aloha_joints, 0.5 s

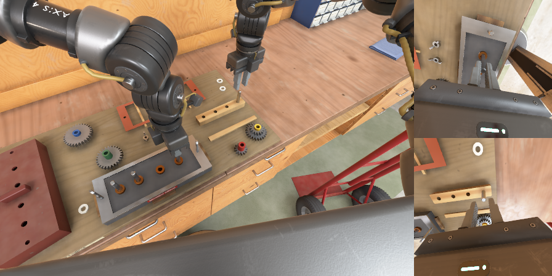R joints 111 18 -124 81 -66 23 -52, 604 -208 128, 0 0 -100, 42 -91 0, 26. L joints 108 3 -104 121 -70 9 -43, 385 33 119, 0 0 -100, -94 -35 0, 11. Torso joints 804. Base. Head -9 57. Camera 120 -11 565, 54 -9 -84, -16 -99 0
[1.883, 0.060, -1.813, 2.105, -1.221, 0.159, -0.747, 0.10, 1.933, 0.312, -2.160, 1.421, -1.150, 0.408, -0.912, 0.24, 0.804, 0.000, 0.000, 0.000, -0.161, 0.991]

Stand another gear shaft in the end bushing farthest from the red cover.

[1.857, 0.054, -1.831, 2.101, -1.217, 0.127, -0.750, 0.00, 1.934, 0.312, -2.160, 1.422, -1.150, 0.408, -0.912, 0.24, 0.804, 0.000, 0.000, 0.000, -0.160, 0.990]
